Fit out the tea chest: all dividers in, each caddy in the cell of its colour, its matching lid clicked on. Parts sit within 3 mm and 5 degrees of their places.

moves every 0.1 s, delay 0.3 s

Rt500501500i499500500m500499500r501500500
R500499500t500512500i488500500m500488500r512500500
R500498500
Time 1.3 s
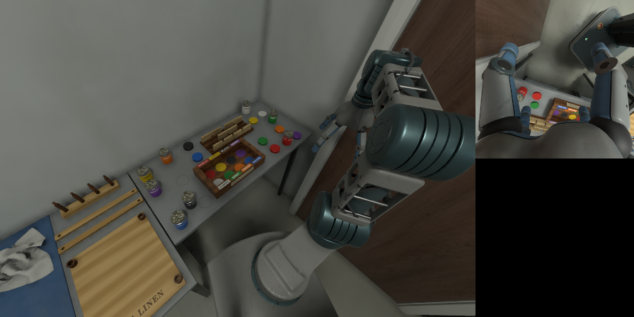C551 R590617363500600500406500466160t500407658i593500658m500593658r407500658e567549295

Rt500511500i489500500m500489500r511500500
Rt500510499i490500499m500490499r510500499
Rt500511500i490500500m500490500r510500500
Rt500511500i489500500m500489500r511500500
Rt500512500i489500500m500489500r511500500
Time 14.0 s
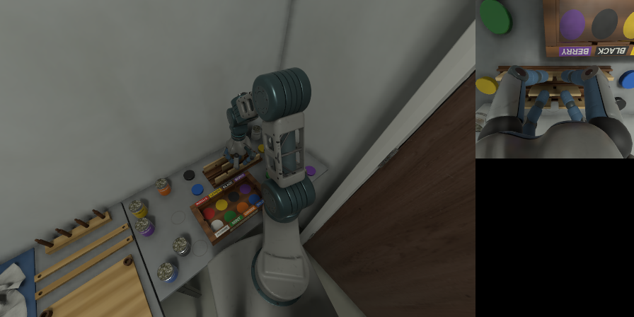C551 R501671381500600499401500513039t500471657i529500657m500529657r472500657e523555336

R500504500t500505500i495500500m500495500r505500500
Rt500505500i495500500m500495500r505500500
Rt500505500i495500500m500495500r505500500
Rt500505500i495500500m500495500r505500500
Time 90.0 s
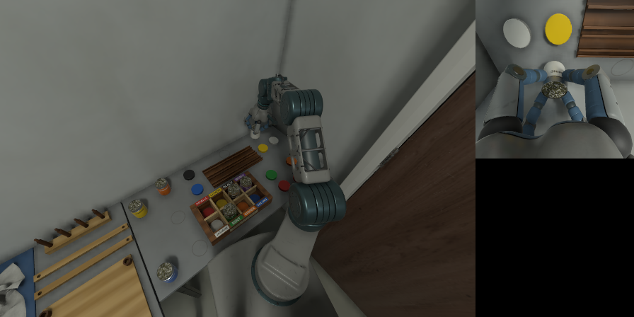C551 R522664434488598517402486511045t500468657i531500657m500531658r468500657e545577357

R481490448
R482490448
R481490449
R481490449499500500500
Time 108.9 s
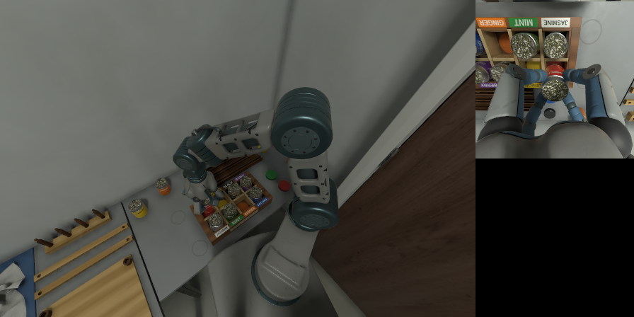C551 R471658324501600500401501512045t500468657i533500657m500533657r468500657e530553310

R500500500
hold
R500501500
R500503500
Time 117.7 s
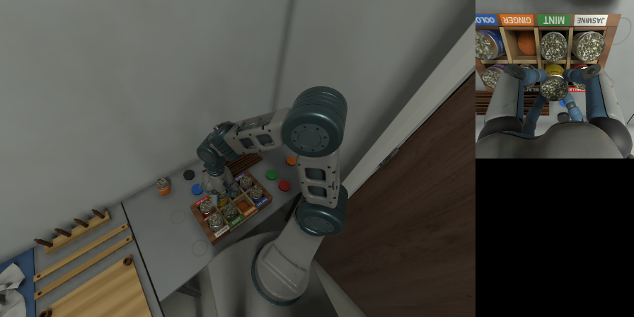C551 R483664334500600500401500512045t500467657i533500657m500531657r468500657e536553311

R500509500t500511497i482499493m500482493r518499493
R500504500t500504499i494500498m500494498r506500498
R500500500t500499500i501500500m500501500r499500500
Rt500497500i503500500m500503500r497500500
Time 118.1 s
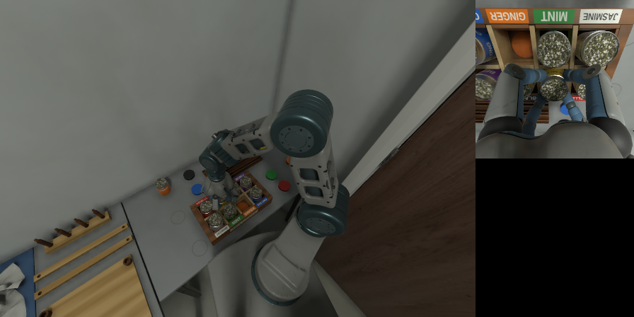C551 R484671334500600500401500512045t500467657i533500657m500531657r468500657e531556313

Rt500495500i505500500m500505500r495500500
hold
Rt500498500m500505500r496500500
Ri502500500m500504500r497500500
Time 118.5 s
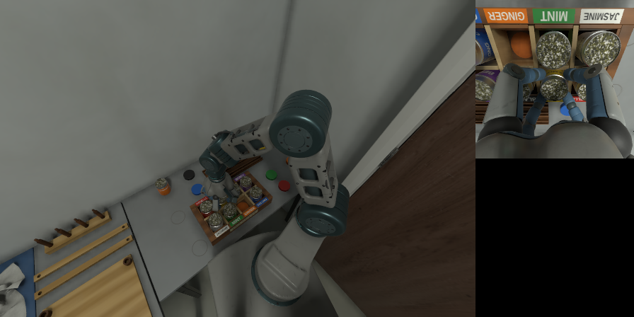C551 R483672334500600500401500512051t500464657i535500657m500534657r466500657e531556313

R500496500
R500489500t500499500i501500500
R498480501i501500500r499500500
R494473502
R483473505
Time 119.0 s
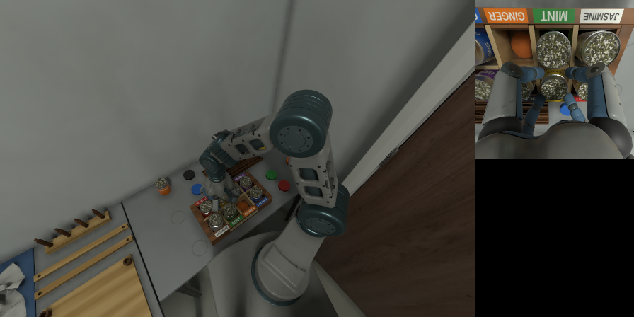C551 R484671334500600500401500512059t500461657i539500657m500539657r461500657e531556313

R468478509
R456487512
R449495514
R448501514t500499500m500501500r499500500
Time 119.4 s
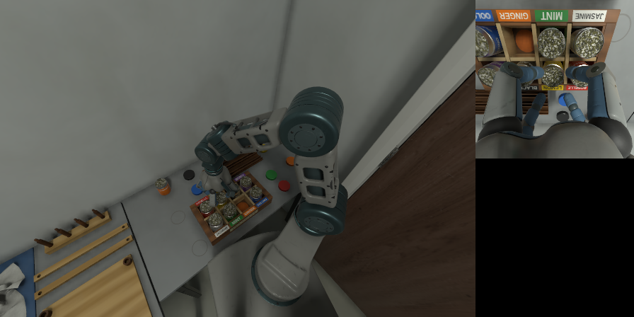C551 R480661335499600500401499512060t500460657i540500657m500540657r460500658e534554312

R448503515
R448503515
R447503514e458522514
R447503514
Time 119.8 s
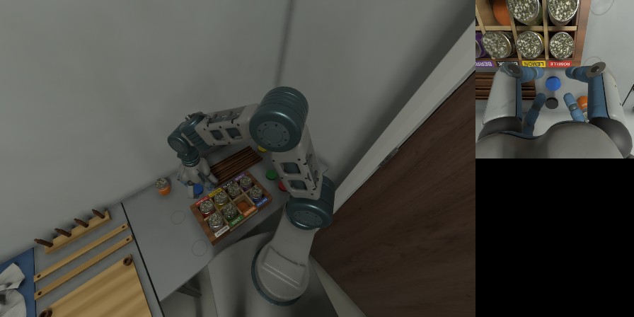C551 R460658340500600500401500512061t500460657i540500657m500540657r460500658e519558318

R448503514
R451504514
R456506512500500500500
R466507510
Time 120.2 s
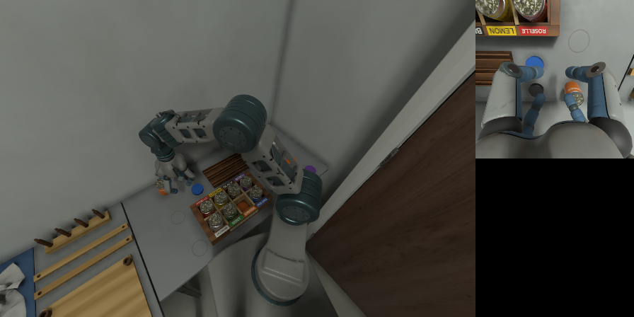C551 R438659346500600500401500512062t500459657i540500657m500541658r459500658e501566324

R477509507
R489509503
R496507501
hold
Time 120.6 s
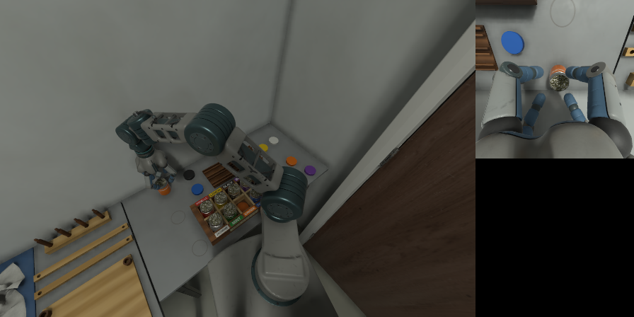C551 R420661350501600499401501512062t500459657i540500657m500541658r459500658e484574328

R500501500
hold
hold
hold
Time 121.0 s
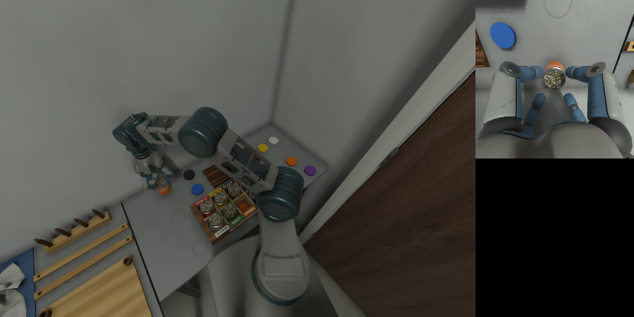C551 R417664351501600499401501512062t500459657i540500657m500541658r459500658e481577328

R500505500
R500510500
R500516500
R500519500
R500518500
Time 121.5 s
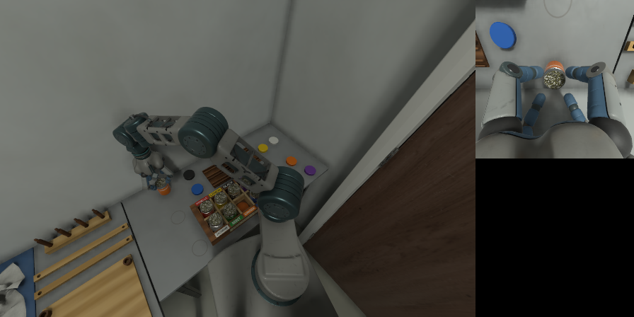C551 R417665351500600500401500512062t500459657i540500657m500541658r459500658e481577328

R500514500t500504500i495500500m500495500r505500500
R500508500
Rt500504500i495500500m500495500r505500500
R500501500t500504500i495500500m500495500r505500500
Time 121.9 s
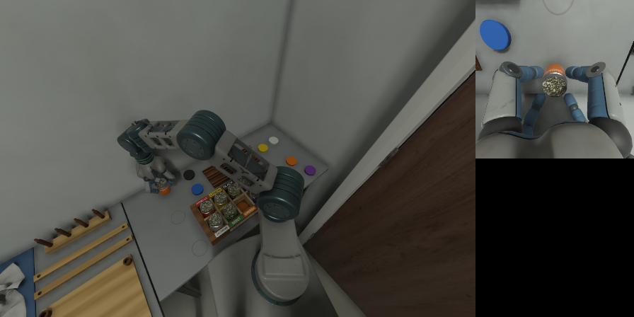C551 R417672351501600500401501512062t500459657i540500657m500541658r459500658e479580329

Rt500504500i495500500m500495500r505500500
Rt500504500i495500500m500495500r505500500
Rt500500501i499500500m500499500r501500500
Rt500505498i490500496m500490496r510500496
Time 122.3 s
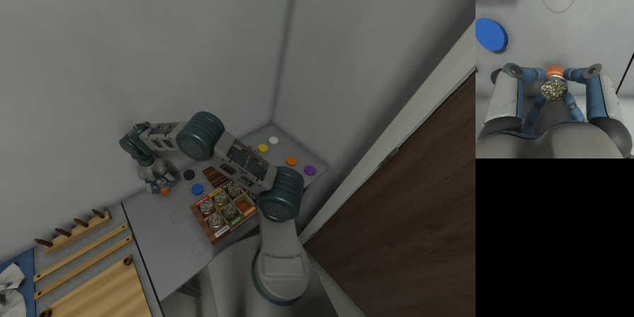C551 R417674351500600500401500512051t500465657i534500657m500534658r465500658e479581329

R503497500t500511495i481500492m500481492r519500492
R508492499t500516493i474500488m500475488r526500488
R518487496m500476489r525500489
R530483492i476500489
R541481490t500514495
R548479488500500500500
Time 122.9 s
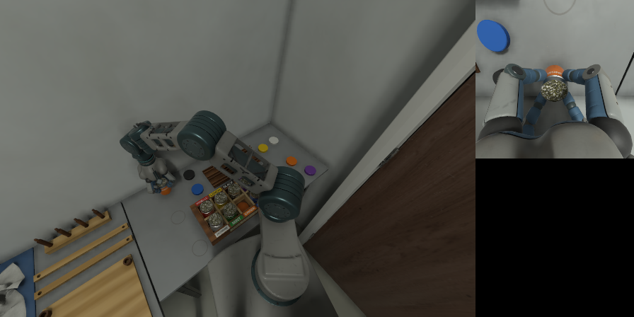C551 R418673351500600500401500512046t500467656i532500657m500532657r467500657e481579329

R550479488e548477487
R551479488
R551480488
R550480487
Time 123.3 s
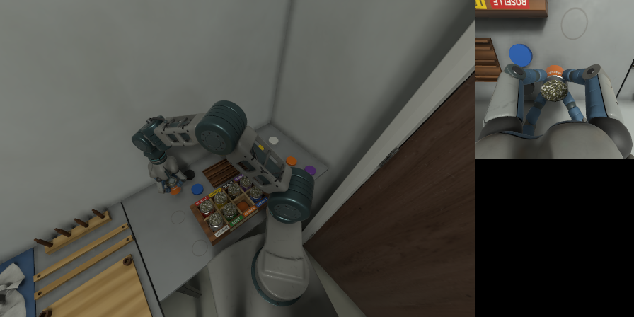C551 R433665347500600500401500512045t500467656i532500657m500532657r467500657e495569325

R550479487
R551479487
R551480488
R551481488
